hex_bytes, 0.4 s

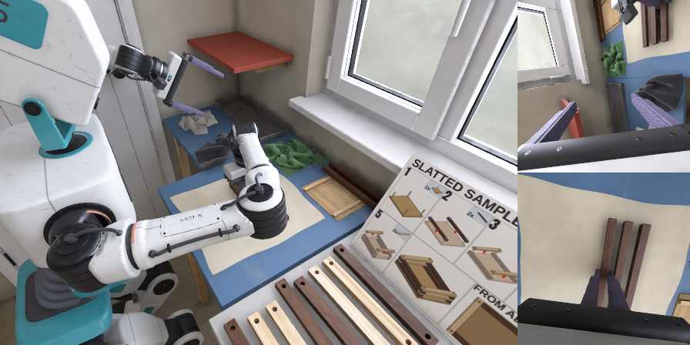R -39 674 671, 1 100 0, 85 0 53, 17. L -162 405 897, 70 57 43, -49 82 -30, 128. Base. Camera 1452, 0 63 77, 100 1 0

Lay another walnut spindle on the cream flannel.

7FF8017FF800800800C04800800800800800800000800800800
